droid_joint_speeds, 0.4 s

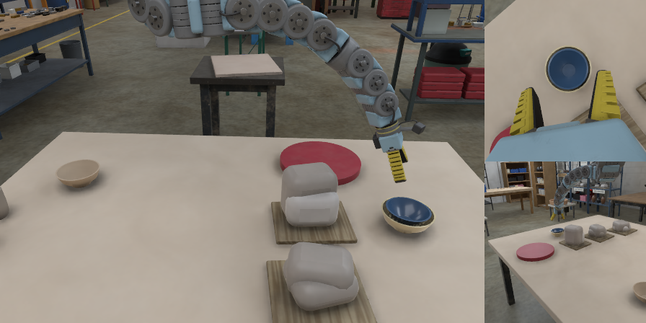R joints 34 32 -21 -11 -14 -10 38, 850 -110 190, 41 -14 -90, -32 -95 0, 92. Torso joints 423. Base. Camera 451 -1098 766, -6 87 -49, 100 7 -1

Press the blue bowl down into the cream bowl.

done
